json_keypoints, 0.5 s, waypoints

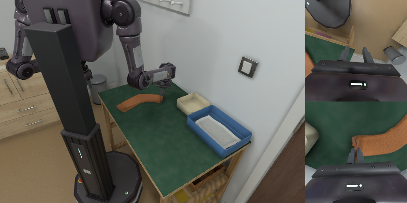R 392 -320 52, 1 8 -100, -15 99 8, 5. L 295 203 98, 8 0 -100, 46 89 4, 41. Base. Camera -658 -532 803, 77 21 -61, 26 -96 1
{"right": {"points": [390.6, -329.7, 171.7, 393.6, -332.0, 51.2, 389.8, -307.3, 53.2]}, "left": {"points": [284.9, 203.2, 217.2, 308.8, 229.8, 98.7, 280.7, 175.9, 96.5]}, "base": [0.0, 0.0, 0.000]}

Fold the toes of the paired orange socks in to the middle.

{"right": {"points": [362.8, -232.7, 192.0, 373.9, -252.4, 73.8, 368.0, -233.3, 71.7]}, "left": {"points": [284.2, 204.1, 217.2, 308.2, 230.7, 98.7, 280.1, 176.8, 96.5]}}
